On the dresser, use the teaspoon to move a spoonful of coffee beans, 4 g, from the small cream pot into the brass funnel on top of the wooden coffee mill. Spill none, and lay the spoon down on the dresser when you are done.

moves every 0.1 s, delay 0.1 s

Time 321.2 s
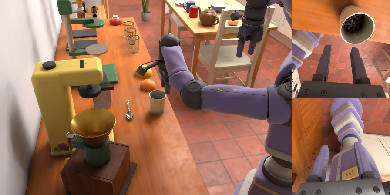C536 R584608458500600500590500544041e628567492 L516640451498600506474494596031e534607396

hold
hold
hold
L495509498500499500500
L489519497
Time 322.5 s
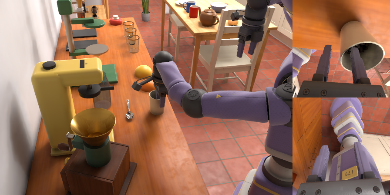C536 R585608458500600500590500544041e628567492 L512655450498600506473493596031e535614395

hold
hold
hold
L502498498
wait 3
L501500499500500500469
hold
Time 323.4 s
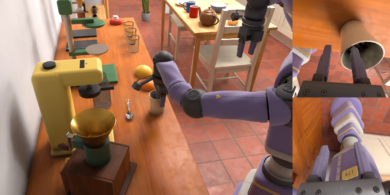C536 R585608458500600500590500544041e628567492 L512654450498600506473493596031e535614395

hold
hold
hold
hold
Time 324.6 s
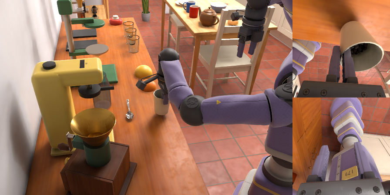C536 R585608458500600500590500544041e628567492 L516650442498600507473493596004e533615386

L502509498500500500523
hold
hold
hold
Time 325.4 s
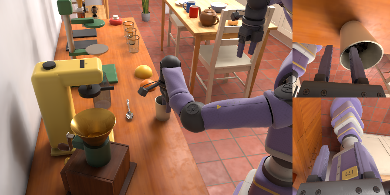C536 R585608458500600500590500544041e628567492 L517654441498600506473493596027e533617385

hold
L501484499
L501470499500499500500
L498470500500495498500e497483507
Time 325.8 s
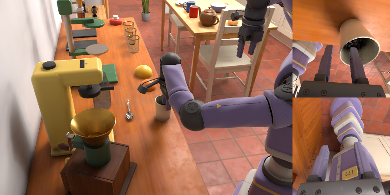C536 R584608458500600500590500544041e628567492 L517650441498600506473493596027e533616385

L495477502501490495503e498483508
L492486504502486494500e500488509
L490493505503484493500e501493510
L490497505503484493500
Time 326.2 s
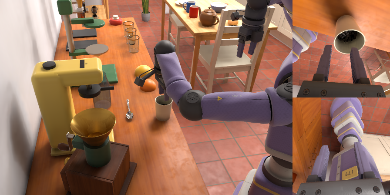C536 R584608458500600500590500544041e628567492 L514641443505600509456494590030e532609387

L490497504503483493500
L490498505504483493500
L490498505505483494500
L490498505505483495503
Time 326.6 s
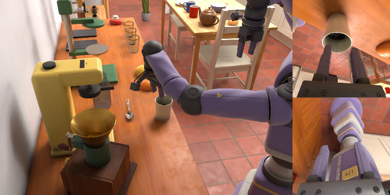C536 R584608458500600500590500544041e628567492 L509640445512598515437496577030e532608391

L490498505506484495500
L489499505506484495500
L489499506506483495500
L490499506507483496500
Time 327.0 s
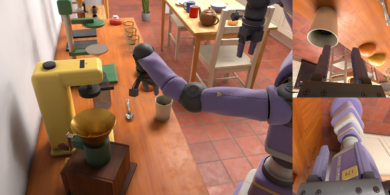C536 R584608458500600500590500544041e628567492 L503640448516595528417497555033e533607393

L489499505507483496500
L489500505507483497500
L489501505507483497503
L489502505508483497500
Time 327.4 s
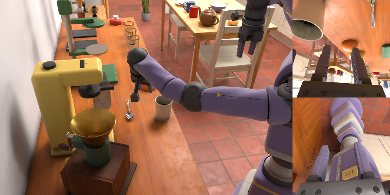C536 R584608458500600500590500544041e628567492 L497640451512590542405498531033e533607394

L489503505508484498504
L489504505508484499500
L488506505508483499500
L488507505508483500500
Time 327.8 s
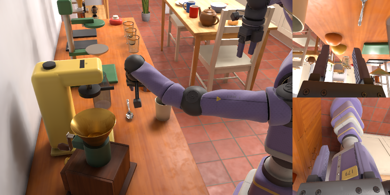C536 R584608458500600500590500544041e628567492 L491642454502584555400499506037e533610393

L488507505508483501500
L488507504508483501500
L488507504508484501503
L490507504507486501500
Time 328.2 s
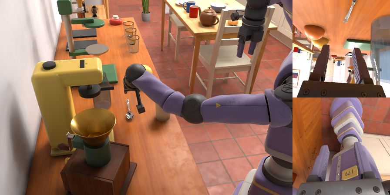C536 R584608458500600500590500544041e628567492 L485645457488577562402499482037e534615390

L493506502505489501500
L497502500503494501500
L501500499
hold
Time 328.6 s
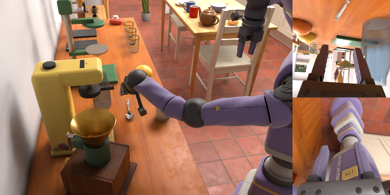C536 R584608458500600500590500544041e628567492 L481648458477572565406501467040e534618390

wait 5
L503499499
L504499499
hold
hold
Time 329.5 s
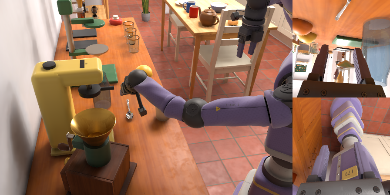C536 R584608458500600500590500544041e628567492 L481648458477572565406500467040e534618390

hold
L502509497500500500483
L502519496
L502525497
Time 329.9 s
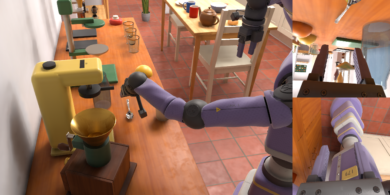C536 R584608458500600500590500544041e628567492 L481651458477572565406500467034e535619390

L502527497500501501500
L503525497
L503521498
L502515498
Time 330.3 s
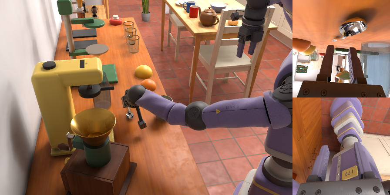C536 R584608458500600500590500544041e628567492 L481663457477572566405500468023e537622392

L503510498
L504505499
hold
hold
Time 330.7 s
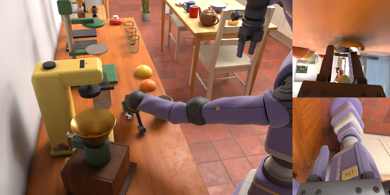C536 R584608458500600500590500544041e628567492 L480668458477572566405500468023e538621396

hold
hold
L504498497500500500477
hold
hold
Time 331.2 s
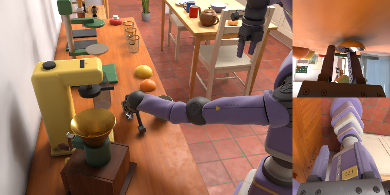C536 R584608458500600500590500544041e628567492 L480668458477572566405500468014e538621397

hold
L504496498
L504485497
L505473495e493499482
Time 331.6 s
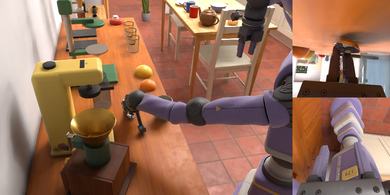C536 R584608458500600500590500544041e628567492 L480667458477572566405500468004e538622396

L506464491500502500500e492494477
L508459486501504500500
L513461476501507500500
L517466465500510499500
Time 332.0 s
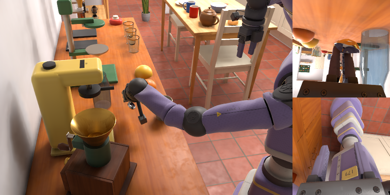C536 R584608458500600500590500544041e628567492 L483651453480572567404499471004e534621385

L520474457500513499500
L521482453500515500500
L522489451500516500500
L523493450500516499500
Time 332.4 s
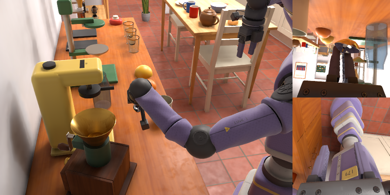C536 R584608457500600500590500544041e628567492 L491641434493572569400499491004e534620365

L523497449500515499500
L522500449501515499500e513491463
L522504449500516500500
L522508450500516500500
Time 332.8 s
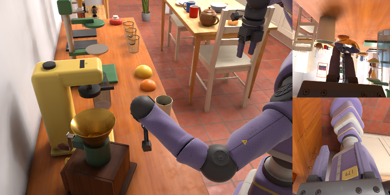C536 R584608457500600500590500544041e628567492 L501641411509572569401500513004e540618346

L522513451500515500500
L521518454500514500500
L517527463500511500500
L512536473500508500500
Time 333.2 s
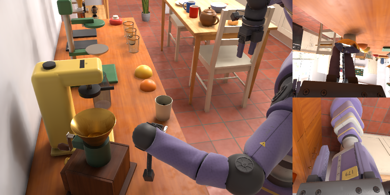C536 R584608457500600500590500544041e628567492 L510648391524572565406500535004e547611333

L508537483500505500500
L505532491
L503525496500501501500
L503518498500501501515
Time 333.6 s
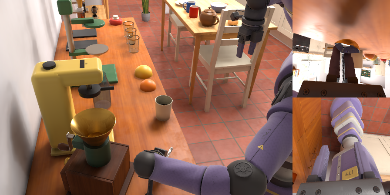C536 R584608457500600500590500544041e628567492 L513664384528572564409500540004e549614332

L502509499
hold
hold
L502498500499500500500
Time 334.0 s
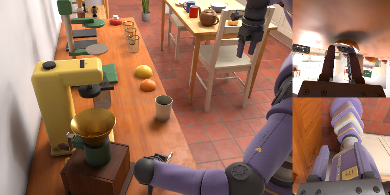C536 R584608457500600500590500544041e628567492 L513668384529572564409500541019e550617334

L503498501495500502500
L503499503491500504500
L503499503487500506500
L504499503485500507500
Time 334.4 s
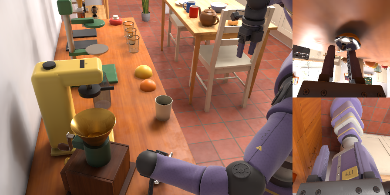C536 R584608457500600500590500544041e628567492 L513667385527577558409500541019e549616333

L504498504485500508500
L503499504484500508500
L503499503484500508500
L504499503484500508500
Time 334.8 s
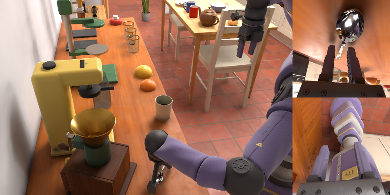C536 R584608457500600500590500544041e628567492 L514668387516593534409500541019e548613333

L504500504483500507500
L503500504484500507500
L503500504484500508500
L503500503484500508500
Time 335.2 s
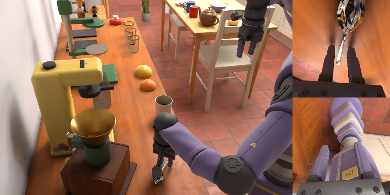C536 R584608457500600500590500544041e628567492 L515668388505599510409500541019e546616337

L503500503484500508500
L503500504484500508500
L503501504484500507500
L504501503485500506500
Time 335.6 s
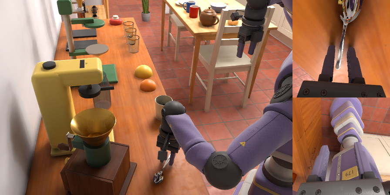C536 R584608457500600500590500544041e628567492 L515668390492599485409499541019e543622345

L503500502491500504500
L502499501497500502500
hold
hold
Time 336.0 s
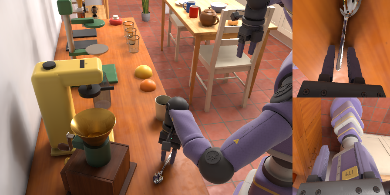C536 R584608458500600500590500544041e628567492 L516668391488596473409500541019e541625350

hold
hold
L500500500
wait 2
L501499500
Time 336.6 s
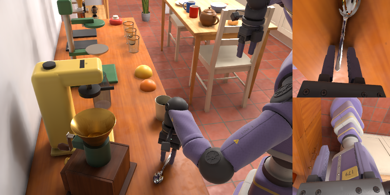C536 R584608457500600500590500544041e628567492 L515669391488596474409500541019e541625350

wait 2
L501493501499500500504e496496503
L499489501498501501500e494493505
L495492503496503502500e493495510
L492497505493504503500e492497515
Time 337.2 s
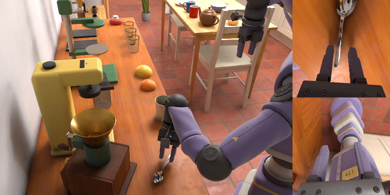C536 R584608457500600500590500544041e628567492 L515666391487595472409500542023e540623351

L494502504495503503500e494497512
L499506502e498499505
L501506500
L502504499
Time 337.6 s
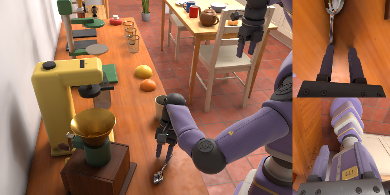C536 R584608458500600500590500544041e628567492 L512667393483593467411500545023e537622355

hold
L501502499
L501498499
L502495499
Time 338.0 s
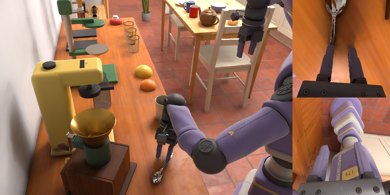C536 R584608458500600500590500544041e628567492 L512668393483593467411500546023e537622355

L507495496
L512497494
L510502495
L506506497
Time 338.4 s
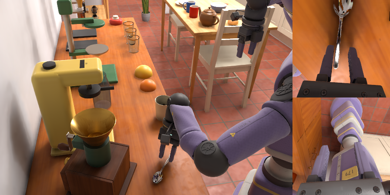C536 R584608457500600500590500544041e628567492 L515666391482593467411499546023e538621353

L503507499
L502506500
L502503500
hold
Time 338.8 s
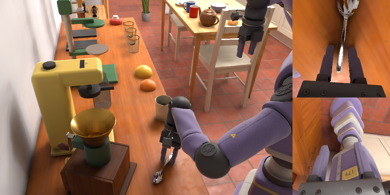C536 R584608457500600500590500544041e628567492 L516669390483593467411500545023e539622352

hold
L501503500500500500477
hold
hold
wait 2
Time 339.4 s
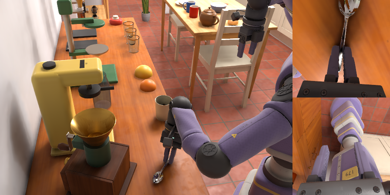C536 R585608457500600500590500544041e628567492 L516669390483593466411500545007e539622352

hold
L500496502501501500500
L501484506
L502471513502502499500e491485508
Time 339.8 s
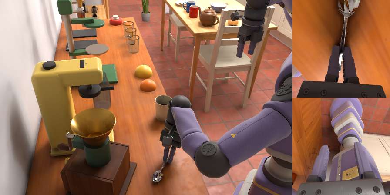C536 R584608458500600500590500544041e628567492 L516667391483593467411500546007e539622353

L504463520504504498500e487477514
L505461527504505497500e486476519
L504463532504505497500e486475525
L504466535505505497500e489475527
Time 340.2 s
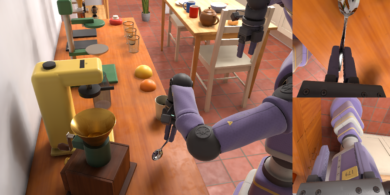C536 R584608457500600500590500544041e628567492 L517652402484595473414500551007e534614358

L504469538506506496500e491472530
L505472540506507496500e494473530
L505474542507507496500e497473533
L506477544507508495500e500473535
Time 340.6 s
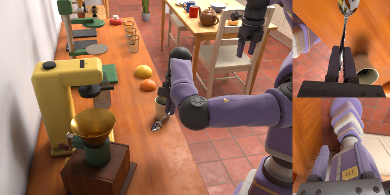C536 R584608458500600500590500544041e628567492 L518640417487597481419500558007e530602370

L506480546507508495500e504476536
Re498496500 L505484547507508495500e507483538
L505488547507508495500
L505492542506508495500
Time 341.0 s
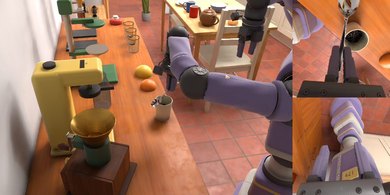C536 R585608458500600500590500544041e628566492 L520630440494600493427501569007e531591386

L505495535505507496500
L504498523504504497500
L503500509
hold
